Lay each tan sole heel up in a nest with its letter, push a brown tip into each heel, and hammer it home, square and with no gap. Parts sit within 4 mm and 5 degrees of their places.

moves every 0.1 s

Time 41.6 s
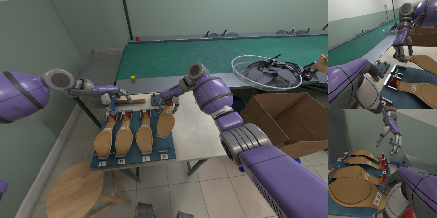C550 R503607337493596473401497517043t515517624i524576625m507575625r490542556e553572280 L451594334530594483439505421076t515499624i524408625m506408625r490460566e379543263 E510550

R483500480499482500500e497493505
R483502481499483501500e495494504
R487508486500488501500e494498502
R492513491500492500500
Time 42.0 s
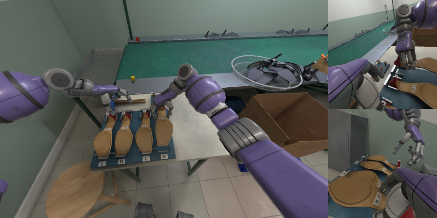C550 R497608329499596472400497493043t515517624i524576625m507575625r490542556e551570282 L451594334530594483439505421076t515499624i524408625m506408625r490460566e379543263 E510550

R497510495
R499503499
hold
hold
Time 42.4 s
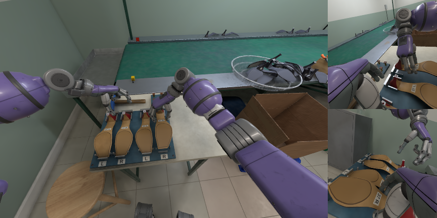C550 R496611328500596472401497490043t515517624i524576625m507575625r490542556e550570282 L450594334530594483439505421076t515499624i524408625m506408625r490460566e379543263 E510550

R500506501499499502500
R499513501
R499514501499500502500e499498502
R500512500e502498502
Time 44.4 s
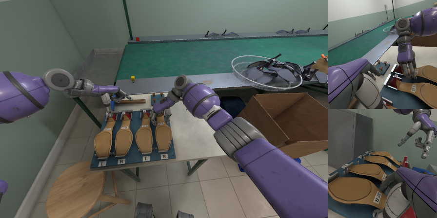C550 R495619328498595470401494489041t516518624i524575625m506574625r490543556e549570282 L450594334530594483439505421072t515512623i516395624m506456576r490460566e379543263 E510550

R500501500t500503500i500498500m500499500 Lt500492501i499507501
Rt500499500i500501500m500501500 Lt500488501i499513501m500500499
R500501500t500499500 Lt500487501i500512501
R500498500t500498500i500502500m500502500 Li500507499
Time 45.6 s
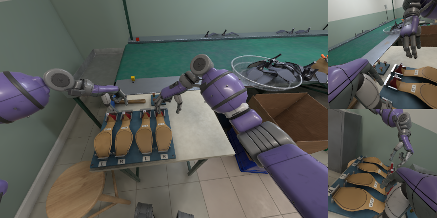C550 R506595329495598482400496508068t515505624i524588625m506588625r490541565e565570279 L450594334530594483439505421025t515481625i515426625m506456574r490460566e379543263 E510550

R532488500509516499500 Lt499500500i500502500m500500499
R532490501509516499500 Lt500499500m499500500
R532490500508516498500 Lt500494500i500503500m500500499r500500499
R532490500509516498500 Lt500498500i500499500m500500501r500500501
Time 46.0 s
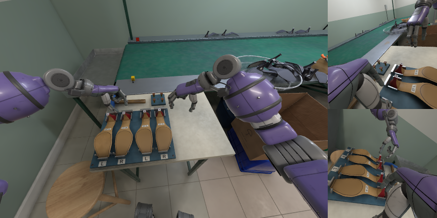C550 R520590329495600497405496531068t515505624i523588625m506588625r490541566e580572270 L450594334530594483439505421021t515479624i515430625m506457573r490460565e379543263 E510550

R532490500509516499500 Lt500498500i500502500r500500501
R532490500509515499500 Li500498500r500500501
R532490500509515498500
R532490500509516498500
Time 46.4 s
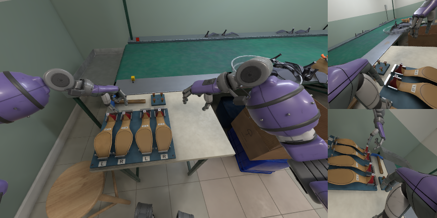C550 R534586330498599512415492551068t515505624i523588625m506588625r490541566e591573260 L450594334530594483439505421021t515479624i515428625m506457574r490460566e379543263 E510550

R532491500509517498500
R531491501509516499500 L501501501
R531491501509516499500 L508502506500496500500
R532491501509516498500 L517502513499491500500
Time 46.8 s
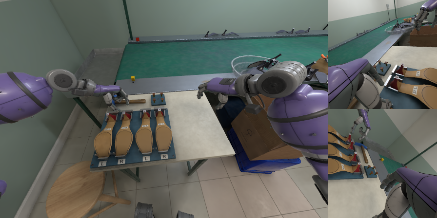C550 R548582330505597525429486569068t515505624i523588625m506588625r490541566e599573250 L453595336531594484442505418022t515479624i515428625m506457575r490460566e380544264 E510550

R532491500509516498500 L527503521499487501500
R531491500509516498500 L532504526499485501500
R531491501509516498500 L536504528499483500500
R531490501509516498500 L536504528500482500500
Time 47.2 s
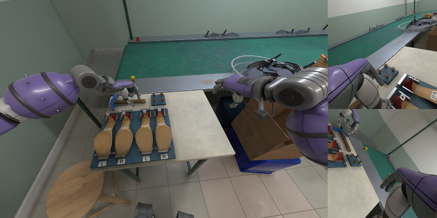C550 R562577331514592535447477582068t515505624i523588625m506588625r490541566e604573241 L467596347533594489462503408022t515479624i515428625m506456575r490460566e388554273 E510550

R531491501510516498500 L536504528500482501500
R531491501510516498500 L537505529499482501500
R532491501509516498500 L538504529499482500500
R531491501509516498500 L536505528500483500500
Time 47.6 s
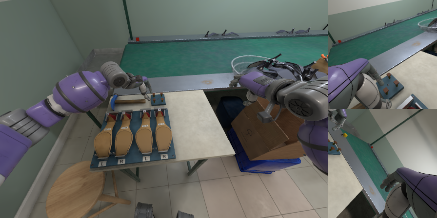C550 R576573332526586543467466588068t515505624i523588625m506588625r490541566e606574234 L483598359535594496487501401022t515479624i515428625m506456575r490460566e404564285 E510550

R530491501509516498500 L535506527500483501500e544512525
R530491501509516499500 L533509526499483501500e544509522
R531491501509516499500 L526517520499487501500e537509514
R531491502509516498500 L517524513500492500500
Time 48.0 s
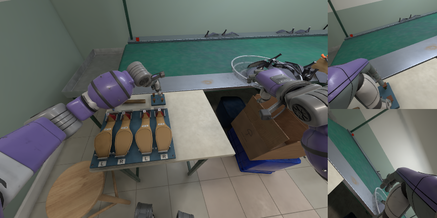C550 R590569332539580547488454588068t515505624i523588625m506588625r490541566e605576230 L495603369534594502508499400022t515479624i515428625m506456575r490460566e422568294 E510550

R531491502510517498500 L508527506
R529491502509516498500 L502523501
R526493501508514498500 L499513500
R521494501506511498500
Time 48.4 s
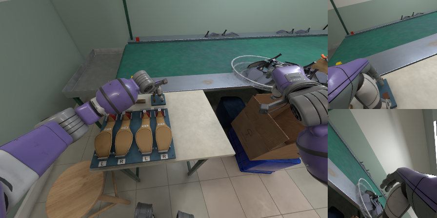C550 R603565333551573546505444582068t515505624i523588625m506588625r490541566e602580229 L497611370535594503510500400022t515479624i515428625m506456575r490460566e425572293 E510550

R512497500504506499500
R504498500
hold
hold
L500505500500499501500t500497500i500502500
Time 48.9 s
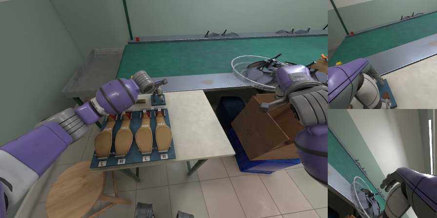C550 R605564333553571546508442581068t515505624i523588625m506588625r490541566e601581230 L497611370534594503510500400022t515479624i515428625m506456575r490460566e425572293 E510550

L500510501t500495500i500505500
L501512501500499500500t500495500
L500511500t500496500i500505500
L500509500t500496500i500505500
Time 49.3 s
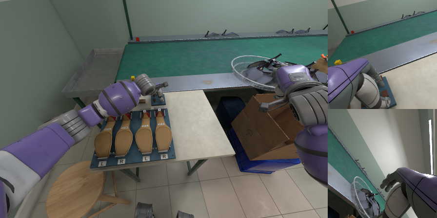C550 R605564333553571546508442581068t515505624i523588625m506588625r490541566e601581230 L497615370534594504511500401014t515473624i516433625m506457574r490460566e427573292 E510550

L500506500t500496500i500505500
Lt500496500i500505500
Lt500496500i500505500
L500500500t500496500i500505500
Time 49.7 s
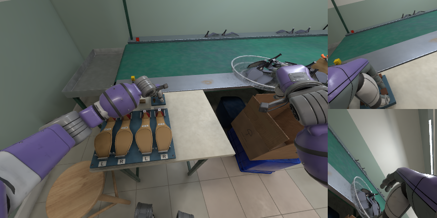C550 R605564333553571546508442581068t515505624i523588625m506588625r490541566e601581230 L497617370534594504511500401006t515469624i516439626m506457575r490460566e427574292 E510550

Lt499496500i500505500
Lt500498499i500503499m500500499r500500499
Lt500496498i501504498m500500497r500500497
Lt501493498i501507498
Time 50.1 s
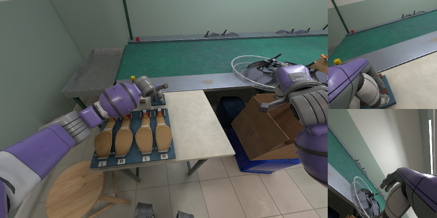C550 R605564333553571546508442581068t515505624i523588625m506588625r490541566e601581230 L497617370534594504511500401005t515468624i516440626m506456574r490460565e427574292 E510550

Li501506499m500500497r500500497
L500498500t501494499m500500497r500499498
L500489500
L500478500500501500500
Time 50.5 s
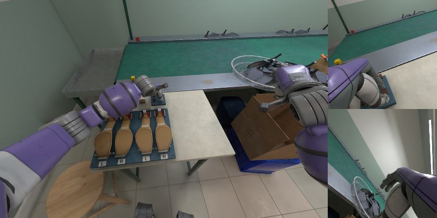C550 R605564333553571546508442581068t515505624i523588625m506588625r490541566e601581230 L497615370534594504511500401004t515468624i516441626m506456570r490459562e427574292 E510550

L499472498500505501500m500500498r500500499e492486507
L499472496501510502500
L499478494502514502500
L499488493502516502500
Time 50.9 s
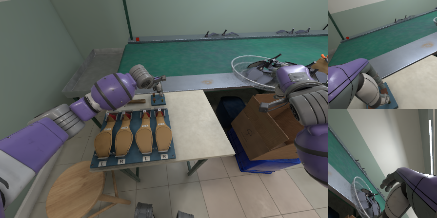C550 R605564333553571547508442581068t515505624i523588625m506588625r490541566e601581230 L496604368532595501498502400004t515468624i516441626m506456568r490459561e423568294 E510550

L499492493502517503500
L500494492502518503500
L499495492502518503500
L499497492502518503500
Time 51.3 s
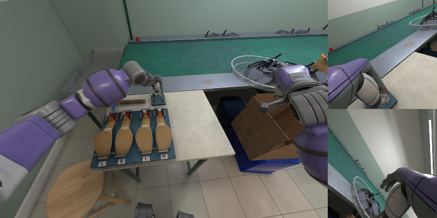C550 R605564333553571546508442581068t515505624i523588625m506588625r490541566e601581230 L496602365527596497472504404004t515468624i516441626m506456568r490459561e418565294 E510550

L499498493503517503500
L499498492502517502500
L499498492502518502500
L499498492502518503500
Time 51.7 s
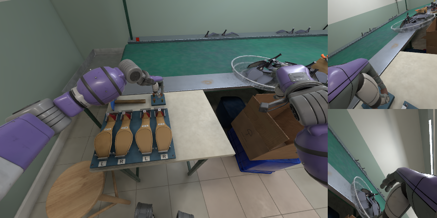C550 R605564333553571546508442581068t515505624i523588625m506588625r490541566e601581230 L495601361522597494448506415004t515468624i516441626m506456568r490459561e416563294 E510550

L500498492502518503500e496492502
L500498492502518503500
L499498492503517503500
L499499492502517503500
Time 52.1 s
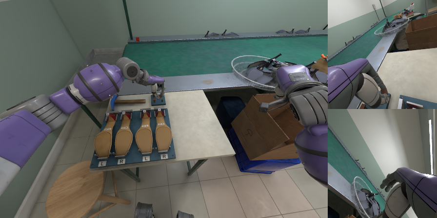C550 R605564333553571546508442581068t515505624i523588625m506588625r490541566e601581230 L495600358516598492428506431004t515468624i516441626m506456568r490459561e415560295 E510550

L499498492502518503500
L499498492502518503500
L499498492503518503500
L500498491503518503500
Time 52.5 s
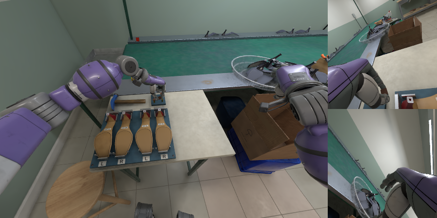C550 R605564333553571546508442581068t515505624i523588625m506588625r490541566e601581230 L494599354509599493412505453004t515468624i516441626m506456568r490459561e415559296 E510550

L500499491502517503500
L500499490502517503500
L499499489502517503500
L499500487502517503500
